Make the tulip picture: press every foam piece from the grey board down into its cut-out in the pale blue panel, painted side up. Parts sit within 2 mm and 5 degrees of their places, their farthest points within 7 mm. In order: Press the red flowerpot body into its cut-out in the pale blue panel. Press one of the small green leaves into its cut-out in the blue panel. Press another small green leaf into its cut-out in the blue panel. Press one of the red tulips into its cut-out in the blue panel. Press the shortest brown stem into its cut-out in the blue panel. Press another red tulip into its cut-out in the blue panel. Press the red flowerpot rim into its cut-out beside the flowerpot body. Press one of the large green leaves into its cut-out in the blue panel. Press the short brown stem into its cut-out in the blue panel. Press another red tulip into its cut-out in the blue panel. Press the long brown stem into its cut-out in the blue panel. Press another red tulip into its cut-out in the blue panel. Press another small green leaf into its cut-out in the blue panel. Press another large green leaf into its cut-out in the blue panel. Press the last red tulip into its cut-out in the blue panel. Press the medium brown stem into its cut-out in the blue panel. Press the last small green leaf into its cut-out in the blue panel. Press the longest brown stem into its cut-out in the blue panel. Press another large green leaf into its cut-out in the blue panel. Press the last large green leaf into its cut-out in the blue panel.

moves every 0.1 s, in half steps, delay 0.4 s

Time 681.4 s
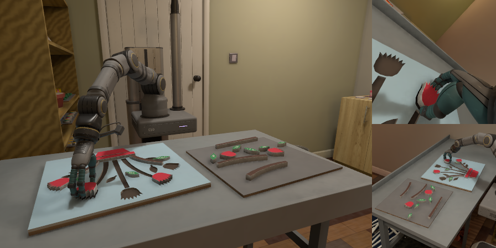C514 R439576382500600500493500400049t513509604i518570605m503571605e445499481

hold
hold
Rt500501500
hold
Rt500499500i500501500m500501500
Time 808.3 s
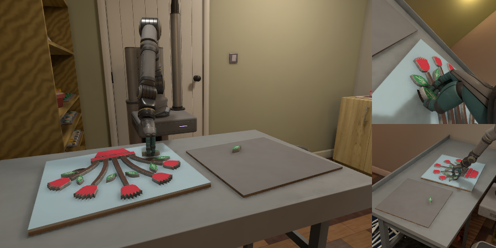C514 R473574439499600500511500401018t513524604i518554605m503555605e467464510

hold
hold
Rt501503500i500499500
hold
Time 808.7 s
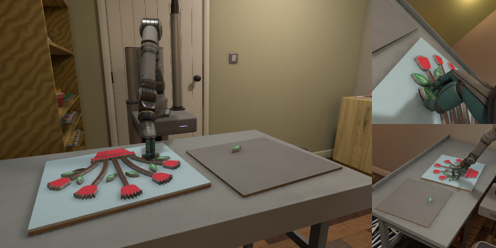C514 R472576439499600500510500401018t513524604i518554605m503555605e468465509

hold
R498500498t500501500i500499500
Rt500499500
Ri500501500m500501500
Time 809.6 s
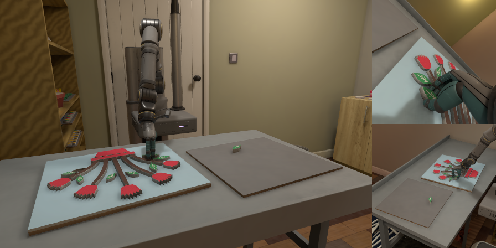C514 R472577439499600500510500401020t513523605i518555605m503555605e468465508

R497482514500500498500t500499500i500501500
R497488522i500501500
R497496526i500501500
R495502523
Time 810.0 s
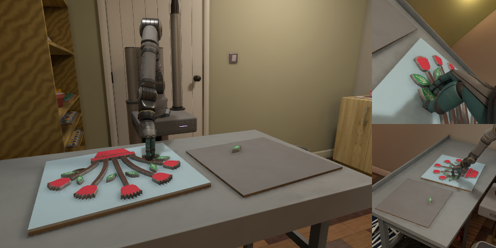C514 R472574439499600500510500401025t513521605i518557605m503559605e467464511

R497508516
R498514510
R499518504
R498520502
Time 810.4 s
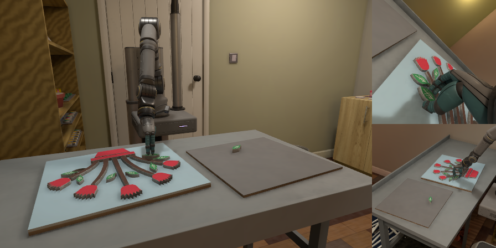C514 R472573442500600500510500400026t513520605i518559605m503559605e466462514

R498524502
R497524504
R495522503
hold
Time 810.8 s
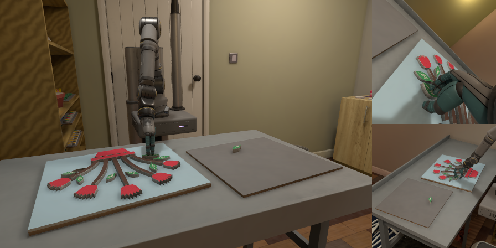C514 R472574444500600500510500400027t513520605i518559605m503559605e467463513

R496508501m500501501
R496494499
R496480499i500501501
R498468500
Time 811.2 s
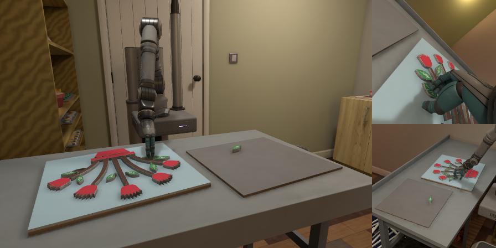C514 R472576444501600499510499401026t513520605i518558605m503558605e467463511

R500462498
R500464498
R500476498
hold
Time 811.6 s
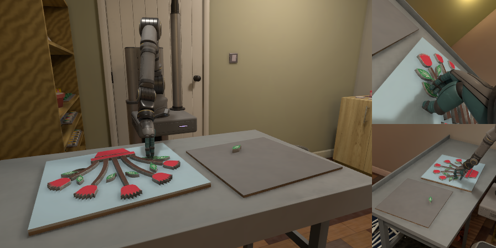C514 R471575444500600500510500401027t513520605i518559606m504559606e466463513

R500494500
hold
hold
hold
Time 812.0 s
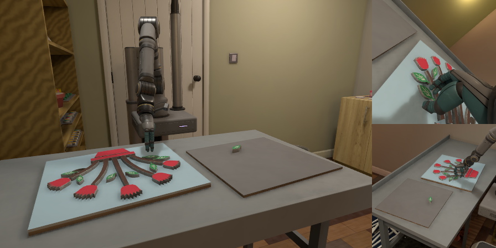C514 R471570444500600500510500400027t513520605i518560606m503560606e465461517

R510500500504498499500t500498500i500501500m500501500
R526500503508494500500t500494500i500505500m500505500
R554498507514486501500
R583496511516478501500
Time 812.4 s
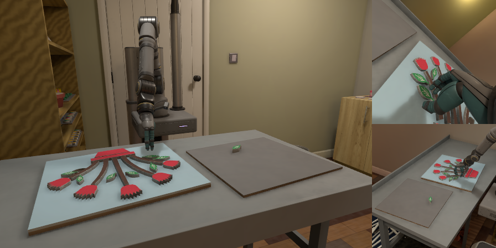C514 R471570444500600500510500401027t513520605i518560606m503560606e464461517

R611494517512470502500i500501499
R630494523506466501500
R642494525502462500500
R645494528498462500500m500500499
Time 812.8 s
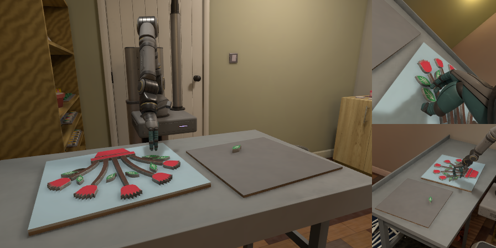C514 R478569445500600506516506401037t513515605i518564606m503564606e463461517

R645494528496462499500
R645494528495462497500
R645494528495462497500
R643494528493462494500
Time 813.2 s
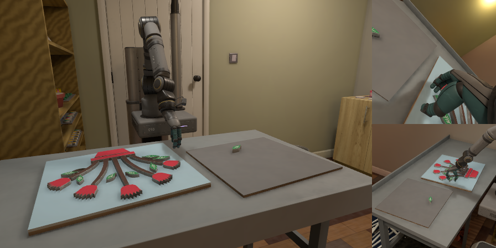C514 R498568449497600508534509406038t513514605i518564605m503564606e467461516

R643498528493462494500e543518480
R641504527495462495500e546522475
R634514526495464495500e551528470
R622524523497466495500e557532471
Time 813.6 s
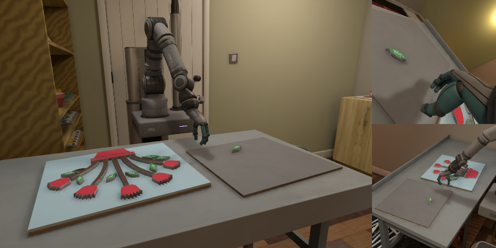C514 R521567453497600505553506415038t513514605i518564605m503564605e474463515

R594530520497472495500e555530479
R565528513496480497500
R535520507
hold
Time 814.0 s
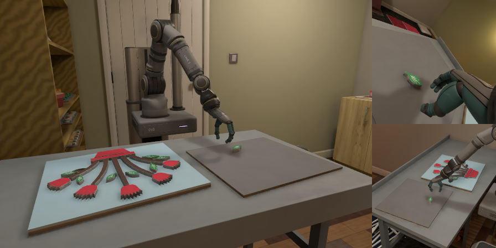C514 R543569457499600501568502427038t513514605i518564605m503564605e482466511

R504504499500498498500
hold
hold
hold
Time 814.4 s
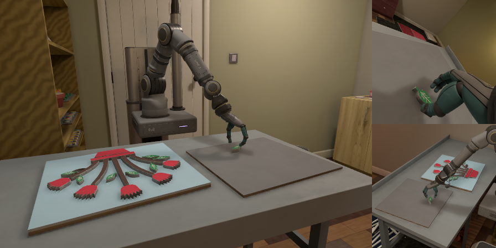C514 R551573459499600500574500433038t513514605i518564605m503564605e489470510

hold
hold
hold
R498498500
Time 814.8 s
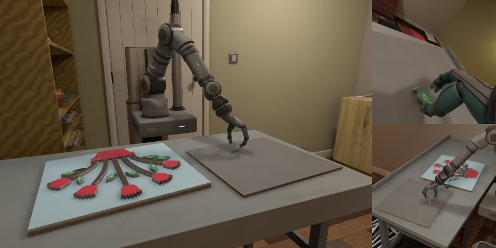C514 R551573459500600500575500434038t513514605i518564605m503564605e488470509

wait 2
R498506500t500506500i500495500m500495500
R498514500t500511500i500490500m500489500
R500522500t500504499i500499500m500499500
R500524500t500503499i500499500m500499500
R500522500t500503500i500497500m500497500
R498516500t500503500i500496500
Ri500496500m500495500
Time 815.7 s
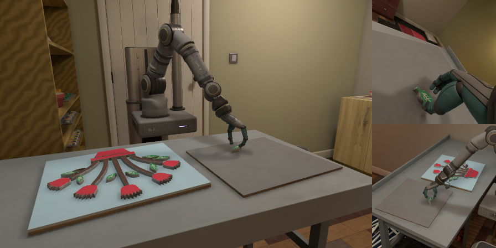C514 R551575459500600500575500434024t513521605i518558605m503558605e490470510

Ri500499500m500500499
Rt500502500m500501500
Rt500503500i500499500m500500499
Rm500499500
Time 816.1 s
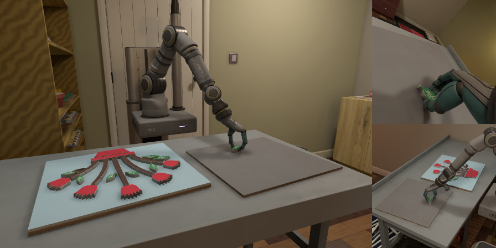C514 R551578459500600500575500433020t513523604i518556605m503555605e493472510

hold
Ri500498499m500498500
Rt500503499
R500498498
R500486500
R495468497
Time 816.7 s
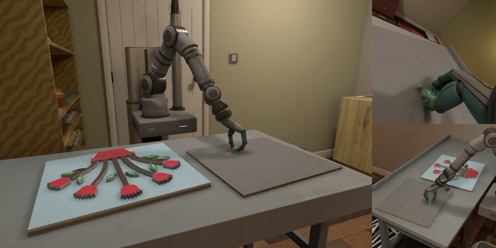C514 R551578459500600500575500433019t513524605i518556605m503555605e493472510

R473444492
R444430482500502502500
R408436471500504502500
R381456463500504502500
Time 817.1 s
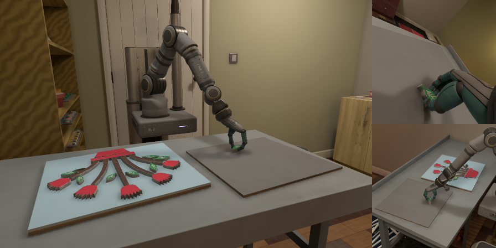C514 R551576459500600500575500433018t513524604i518555605m503555605e492471510

R362476457500504500500
R354490453500506500500
R351496453
R351498453500506500500
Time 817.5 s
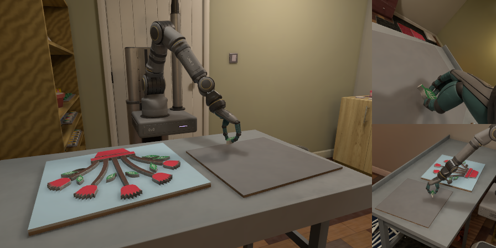C514 R540567455499600500574500432018t513524604i518555605m503555605e475466508

R349498452500506500500e353532498
R349496452498506500500
R349496452500506500500
R349496452500506500500
